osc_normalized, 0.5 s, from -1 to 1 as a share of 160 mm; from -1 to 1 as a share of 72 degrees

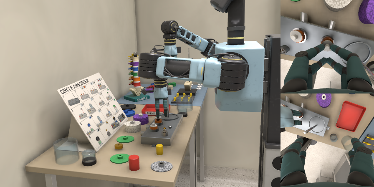R 363 -299 262, 1 0 -100, 34 -94 0, 112, tips 19 -66 131, 19 66 131, -19 66 131, -19 -66 131. L 377 -122 86, -1 1 -100, 23 -97 -2, 12, tips 18 14 131, 19 -14 132, -19 -7 129, -19 5 129. Base. Camera 77 1169 506, 29 -93 -23, -96 -28 -5

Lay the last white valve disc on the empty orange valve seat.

[0.000, 0.000, 0.000, 0.000, 0.000, 0.000, -1.00, 0.000, 0.000, 0.000, 0.000, 0.000, 0.000, 0.000, 0.000, 0.000, 0.000, 0.000, 0.000, -0.001, 0.002, -0.057, 0.000, 0.000, 0.000, 1.00, 0.000, 0.000, 0.000, 0.000, 0.000, 0.000, 0.000, 0.000, 0.000, 0.000, 0.000, 0.000, 0.000, 0.000, 0.000]
